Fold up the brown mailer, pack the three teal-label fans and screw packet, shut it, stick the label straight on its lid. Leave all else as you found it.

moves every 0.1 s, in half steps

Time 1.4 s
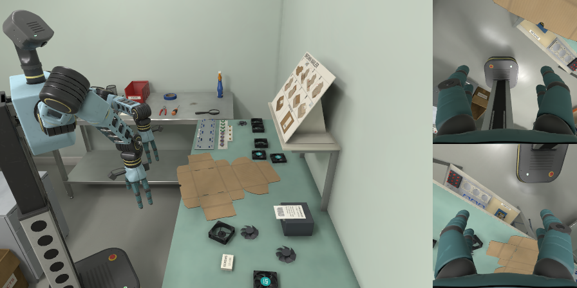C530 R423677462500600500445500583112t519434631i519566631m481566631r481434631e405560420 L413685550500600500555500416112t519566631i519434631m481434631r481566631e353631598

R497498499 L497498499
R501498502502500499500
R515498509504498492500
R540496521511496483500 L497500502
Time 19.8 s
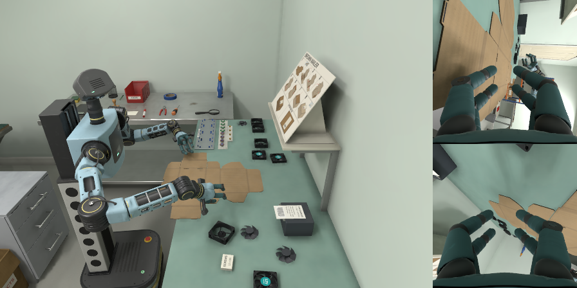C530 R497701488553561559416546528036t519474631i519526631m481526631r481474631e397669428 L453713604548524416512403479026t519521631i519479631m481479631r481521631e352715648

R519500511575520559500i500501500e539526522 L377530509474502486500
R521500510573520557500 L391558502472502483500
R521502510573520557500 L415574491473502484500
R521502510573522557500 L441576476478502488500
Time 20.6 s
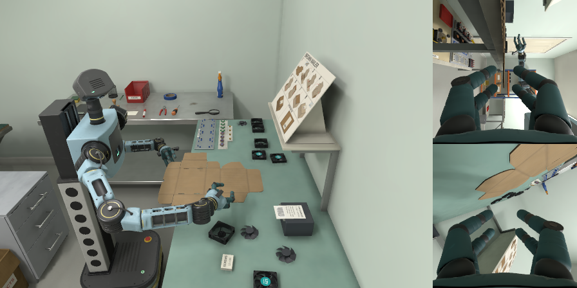C530 R504701492539527588427452547038t519473631i519527631m481527631r481473631e406680436 L431728596549500413500400500026t519521631i519479631m481479631r481521631e330717628

R517504511573522557500 L496502410
R518504512573520557500 L496498407
R515504512568518553500 L495498417
R514502510557516544500 L495498431
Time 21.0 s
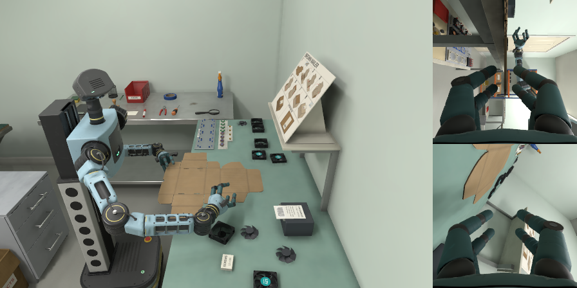C530 R507701494545504589453416527038t519473631i519527631m481527631r481473631e407686439 L431728581549500413500400499026t519521631i519479631m481479631r481521631e328718622

R507500507541512530500 L497500452
L497500473
hold
R499498503
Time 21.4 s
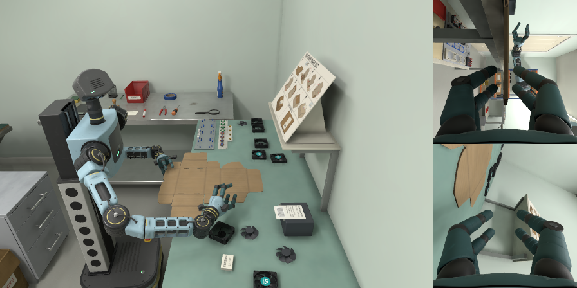C530 R509701494549494587466407513038t519473631i519527631m481527631r481473631e407689440 L430728575549501413500400499026t519521631i519479631m481479631r481521631e328718620

L498500501499500498500
hold
hold
L498498501
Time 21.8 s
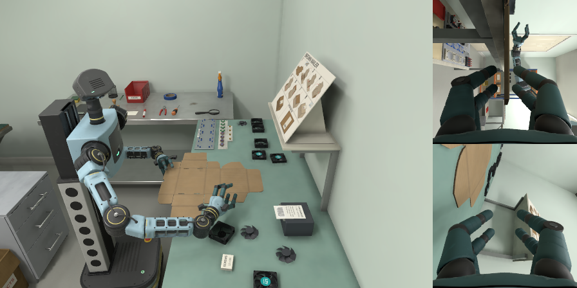C530 R509701494549494587466407513038t519473631i519527631m481527631r481473631e407689441 L430728575549500413499400500026t519521631i519479631m481479631r481521631e328718620

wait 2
Lt500495500i500505500m500505500r500495500
hold
Lt500495500i500505500m500505500r500495500
Lt500495500i500505500m500505500r500495500
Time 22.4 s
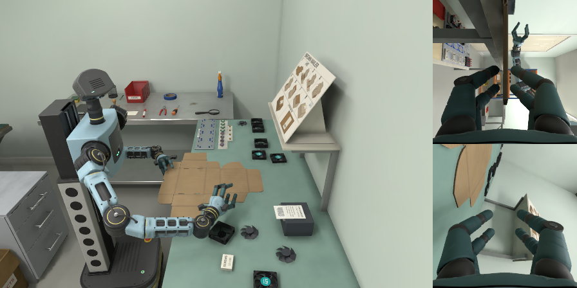C530 R509701494549494587466407513038t519473631i519527631m481527631r481473631e407689441 L430728575549500413499400500017t519516631i519483631m481484631r481517631e328718620

Lt500495500i500505500m500505500r500495500
Lt500495500i500505500m500505500r500495500
Lt500495500i500505500m500505500r500495500
Lt500495500i500505500m500505500r500495500
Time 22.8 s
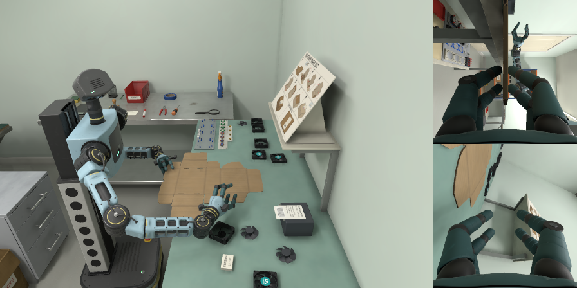C530 R509701494549494587466407513038t519473631i519527631m481527631r481473631e407689441 L430728575549500413499400500006t519510631i519489631m481489631r481511631e328718620

Lt500495500i500505500m500505500r500495500
Lt500497500i500505500m500505500r500495500
L498504501499500498500t500495498i500508497m500507497r500493497
L500510500500500493500t500486492i500521488m500521488r500479488
